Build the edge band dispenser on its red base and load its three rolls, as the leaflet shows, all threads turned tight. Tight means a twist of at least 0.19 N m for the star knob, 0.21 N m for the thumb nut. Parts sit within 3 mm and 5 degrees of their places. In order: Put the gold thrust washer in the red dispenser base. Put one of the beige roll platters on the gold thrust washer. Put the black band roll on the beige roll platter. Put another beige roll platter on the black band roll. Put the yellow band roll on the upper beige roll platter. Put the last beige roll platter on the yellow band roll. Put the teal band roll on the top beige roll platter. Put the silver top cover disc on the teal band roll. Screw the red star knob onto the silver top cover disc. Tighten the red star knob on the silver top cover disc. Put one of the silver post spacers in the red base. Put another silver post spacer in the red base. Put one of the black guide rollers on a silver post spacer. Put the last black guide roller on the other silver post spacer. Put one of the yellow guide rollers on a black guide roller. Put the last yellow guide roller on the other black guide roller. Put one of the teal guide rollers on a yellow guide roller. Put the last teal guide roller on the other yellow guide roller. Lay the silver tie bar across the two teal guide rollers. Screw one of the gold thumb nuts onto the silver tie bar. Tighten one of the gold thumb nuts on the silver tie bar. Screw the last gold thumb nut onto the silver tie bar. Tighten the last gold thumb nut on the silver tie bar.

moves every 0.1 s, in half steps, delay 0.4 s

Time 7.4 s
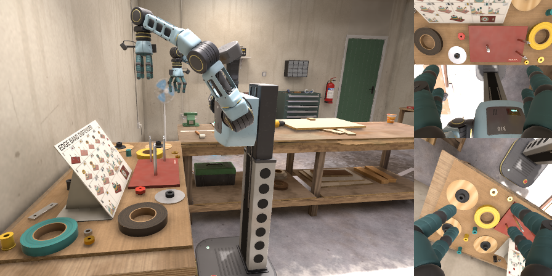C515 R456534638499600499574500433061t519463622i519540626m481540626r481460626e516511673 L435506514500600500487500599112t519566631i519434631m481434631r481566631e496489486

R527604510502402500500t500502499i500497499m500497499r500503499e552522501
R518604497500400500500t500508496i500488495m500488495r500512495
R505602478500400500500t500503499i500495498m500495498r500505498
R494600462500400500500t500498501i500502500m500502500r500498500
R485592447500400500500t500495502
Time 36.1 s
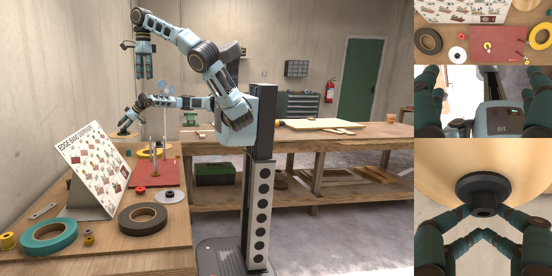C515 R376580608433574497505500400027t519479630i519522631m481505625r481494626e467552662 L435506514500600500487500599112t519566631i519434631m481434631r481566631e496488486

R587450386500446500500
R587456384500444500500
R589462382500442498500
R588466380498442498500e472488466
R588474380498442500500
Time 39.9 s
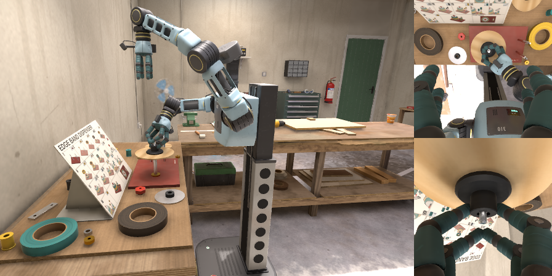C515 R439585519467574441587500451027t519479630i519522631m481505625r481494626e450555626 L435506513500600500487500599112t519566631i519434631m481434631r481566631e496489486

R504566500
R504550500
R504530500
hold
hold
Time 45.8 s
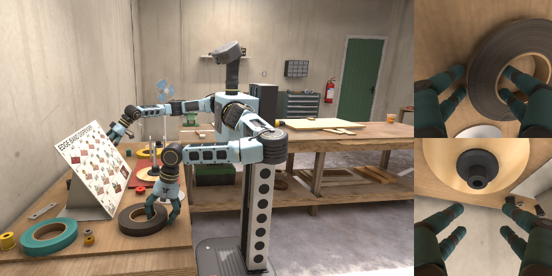C515 R369596559443574465552500414050t519467631i519533631m481533631r481467631e452558635 L462618433479598500402479498049t519533631i519468631m481468631r481532631e550555431

Lt500495500i500505500m500502500r500495500
Lt500494499i500510498m500511498r500489498
Lt500480493i500531487m500532487r500468487
Lt500467484i500548470m500549470r500452470
L502494502t500465482i500551465m500551465r500449465
L502478502i500550466
L502462504
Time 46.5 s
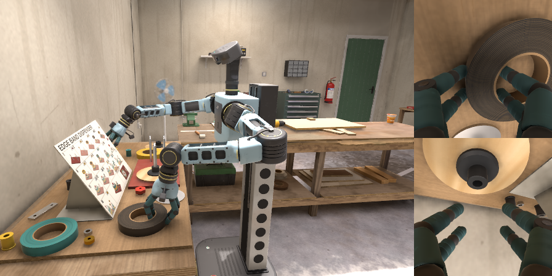C515 R369596559443574465552500414050t519467631i519533631m481533631r481467631e452558635 L461618433479598500402479498036t518526631i519474631m481473631r481526631e549555431

L497452514
L492448529500502502500
L479436551500512502500
L469422574500522502500
L462410593500534502500
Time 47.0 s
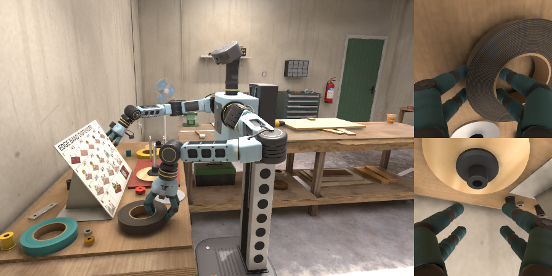C515 R369596559443574465552500414050t519467631i519533631m481533631r481467631e452558635 L461614433480598500402480498033t517524630i519475630m481474630r481525631e549554431

L461402603500544502500
L461396609500550502500
L463396609500554504500
L465394610502558504500
L469396612502560502500
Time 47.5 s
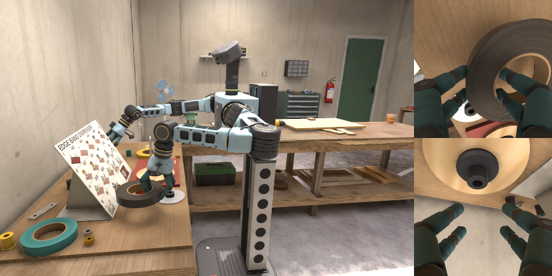C515 R369596559443574465552500414050t519467631i519533631m481533631r481467631e452558635 L454597449480598503403480516033t517524630i519475630m481474630r481525631e540549429

L475400616502560502500e419430519
L482410623502558502500e422428527
L490432629502552504500e428436531
L501456632502548502500e430446535
L508484630502542502500e434460534
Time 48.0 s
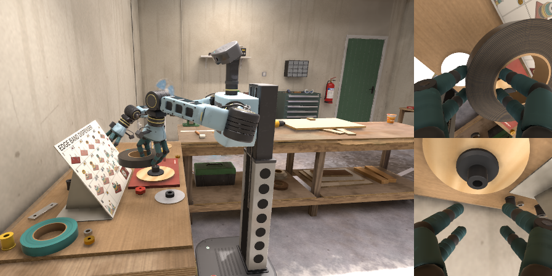C515 R369596559443574465552500414050t519467631i519533631m481533631r481467631e452558635 L447575473484598511419480555033t517524630i519475630m481474630r481524631e521535430

L514504619504536502500e440472534
L514516591504526502500e456482527
L512518559504516502500
L506512530
hold
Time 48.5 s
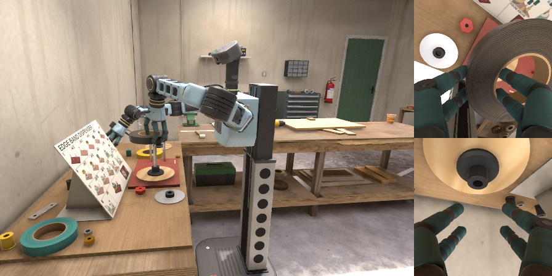C515 R369596559443574465552500414050t519467631i519533631m481533631r481467631e452558635 L447568501488598516443481580033t517524630i519475630m481474630r481524631e506524438

hold
hold
hold
L502516502i499549466m499550466r499451465
L500536502502500502500
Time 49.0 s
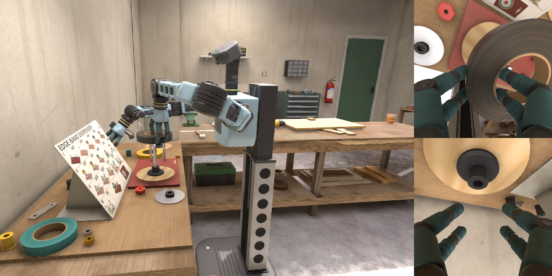C515 R369596559443574465552500414050t519467631i519533631m481533631r481467631e452558635 L448571509489598517449480584033t517524630i519475630m481474630r481524631e502522440

L500552502t502467484i499549466m499550466r499451465
L502560500i499549466m499550466r499451465
L504572502i499549466m499550466r499451465
L504582502i499550465m499550465r499450464
L504588502i499550465m499550465r499450464e488524501
L504592500i499550465m499550465r499450464
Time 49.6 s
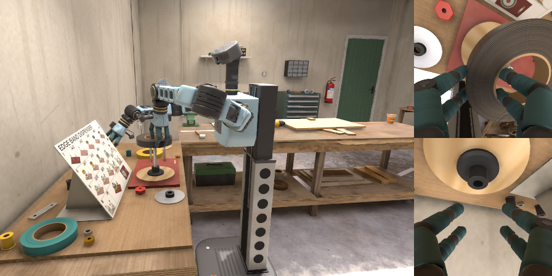C515 R369596559443574465552500414050t519467631i519533631m481533631r481467631e452558635 L447578509489598518449479584033t518524630i519475630m481474630r481525631e501525439

L504592500i499550466m499550466r499451465
L504590500i499550466m499550466r499451465
L502576502i499550465m499550465r499450464
L502558502i499550466m499550465r499450464
L502532500i499550466m499550465r499450464
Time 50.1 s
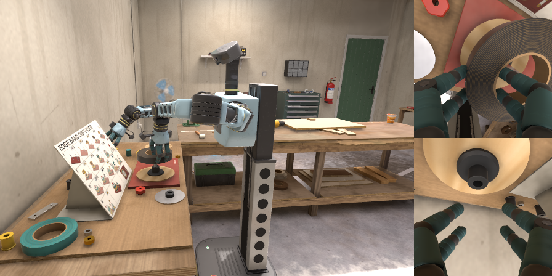C515 R369596559443574465552500414050t519467631i519533631m481533631r481467631e452558635 L447598509489598518449479584033t518524630i519475630m481474630r481525631e498531439

L504512500i499550466m499550465r499450464
Li499550466m499550465r499450464
Li499550466m499550466r499450464
Li499550466m499550465r499450464
R502500502 L502500502t501474489i499541477m499542477r499459476
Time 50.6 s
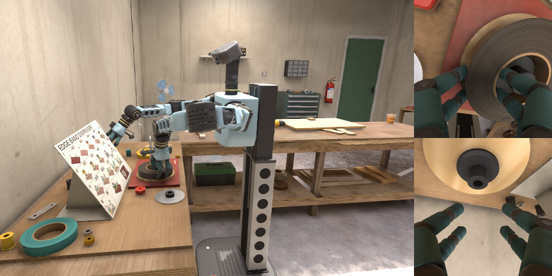C515 R369596559443574465552500414050t519467631i519533631m481533631r481467631e452558635 L447612509489598518449479584033t518524630i519475630m481475630r481525631e496536440

R498512504 Lt500491497i499516495m499516495r499484495
R497524508 Lt500501500i500499500m500499500r500501500
R497536508 Lt500503500i500497500m500497500r500503500
R498538506 L500500500i500497500m500497500
R500526504 Lr500501500
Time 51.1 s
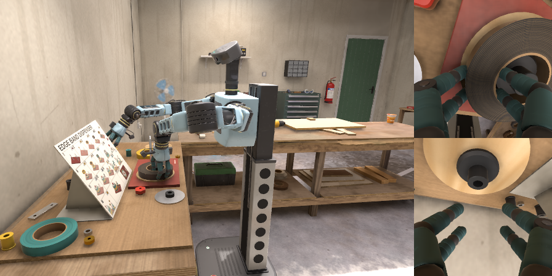C515 R368597560443574465552500414050t519467631i519533631m481533631r481467631e452558635 L448612509489598518449479584034t518525630i519475630m481474631r481525631e496536439

L502496500
L502480500
R504498500 L502462500
L504458498
L507462491t500501500i500499500r500502500
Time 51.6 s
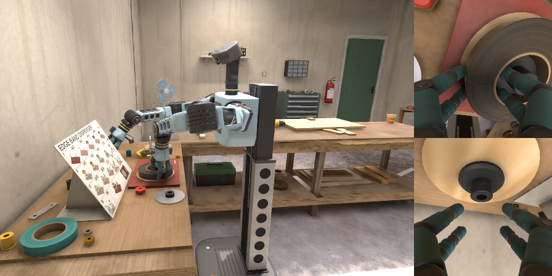C515 R368604561443574465552500414050t519467631i519533631m481533631r481467631e453561635 L447612509489598518449479584041t518528630i519471630m481471631r481528631e496536439

L520472469t500501501
L532480442t500502501m500499500e566502468
L548486411i500499501e599518457
L559490392
L564500380
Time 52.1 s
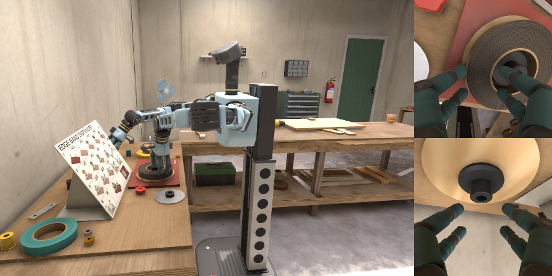C515 R368604561443574465552500414050t519467631i519533631m481533631r481467631e453561635 L448604507488598518449478584042t518529630i519471630m481470631r481529631e500535437

L564510374
L560518372
L554522372
L548516373
L542506375e580542521
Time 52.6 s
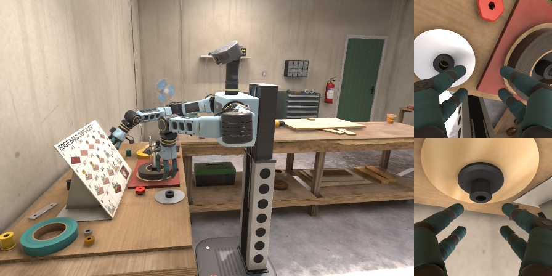C515 R368604560443574465552500414050t519467631i519533631m481533631r481467631e453561635 L460603483488597519450477583044t518530631i519470631m481470631r481530631e529544428

L533496396
L525490422
L513492455
L507494480
hold
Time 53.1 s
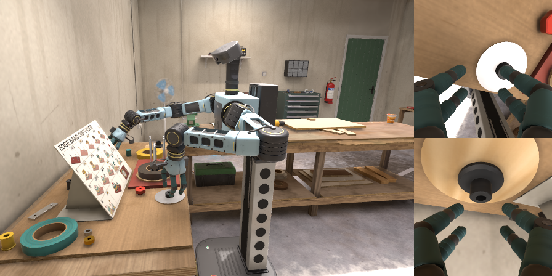C515 R368603560443574465552500414050t519467631i519533631m481533631r481467631e453561635 L470606456488597519449477583044t518530631i519470631m481470631r481530631e552555432

hold
hold
R490514497
R482530493
R482540493
R490538497
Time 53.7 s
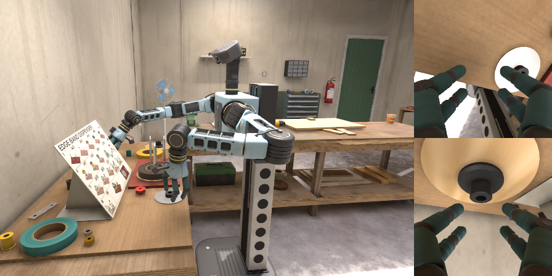C515 R368604560443574465552500414050t519467631i519533631m481533631r481467631e453560635 L471605450489598518449478583044t518530631i519470631m481470631r481530631e554556432

R498526500
hold
L502498502
hold
hold
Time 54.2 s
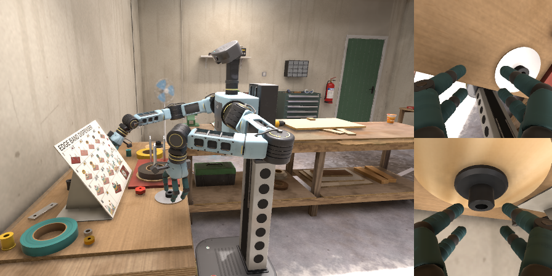C515 R365610559443574465552500414050t519467631i519533631m481533631r481467631e452563630 L471605450489598518449479584044t518530631i519470631m481470631r481530631e554556432

R500498504t500512500i500488500m500488500r500512500
hold
R500498506t500512500i500488500m500487500r500512500
Rt500502499i500496499m500495498r500504499
Rt500507497i500487496m500488495r500511496
Rt500515494i500475490m500478490r500522491
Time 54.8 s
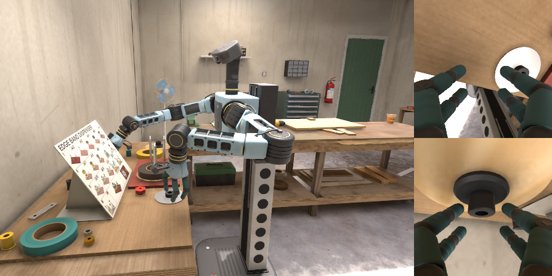C515 R365611559443574465552500414039t519473631i519528631m481528632r481472631e452564630 L471605450489598518449478583044t518530631i519470631m481470631r481530631e554556432

Rt500519492i500470486m500474487r500526487
R502494502m500482491r500518491
R502476502t500522492i500468485m500486493r500514493
R502450502t500521492
R504416506
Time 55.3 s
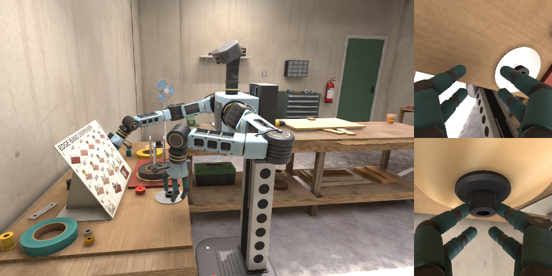C515 R364611559443574465552500414028t519478630i519522631m481507626r481492626e452564630 L471605450489598518449478583044t518530631i519470631m481470631r481530631e554556432

R511386509500498500500e495450520
R523366517500486500500e498442532
R537360520500472500500
R556364524500456500500
R574372523500444500500
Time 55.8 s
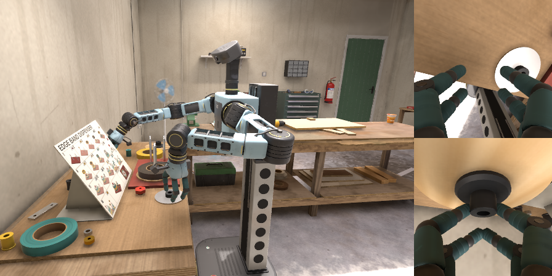C515 R365602560443574465552500414027t519479630i519522631m481505625r481494626e452558633 L471605450489598518449478584044t518530631i519470631m481470631r481530631e554556432

R591382520500434500500
R603394515500428500500
R614408503498424500500
R621422488498420498500
R626440464500418498500
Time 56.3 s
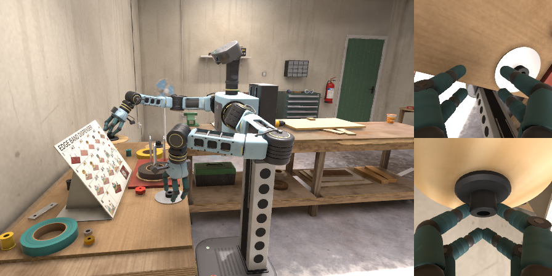C515 R376573564454574452573501431027t519479630i519522631m481505625r481494626e455549644 L471605450489598518449478583044t518530631i519470631m481470631r481530631e554556432

R625456444500416498500
R619472422500416500500
R612482409500418500500
R608492397500420498500
R603498391498424498500
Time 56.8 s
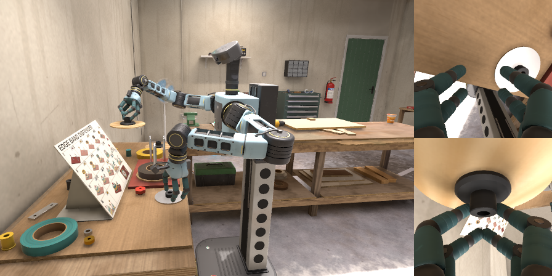C515 R402555560488574434598501483027t519479630i519522631m481505625r481494626e456546646 L471605450489598518449479584044t518530631i519470631m481470631r481530631e554556432

R599506387498428498500
R593516390498434500500
R582528403500446500500
R569540419500458500500
R547548447498472500500
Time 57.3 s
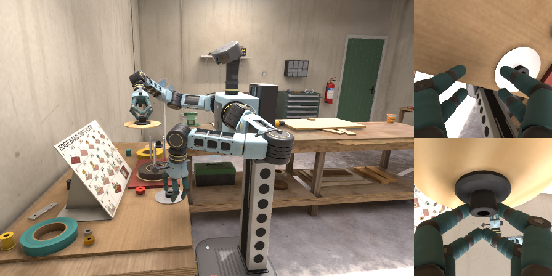C515 R426553539528574439591500542027t519479630i519522631m481505625r481494626e449545626 L471605450489598518449479584044t518530631i519470631m481470631r481530631e554556432

R526548472498484500500
R511534491
hold
hold
hold
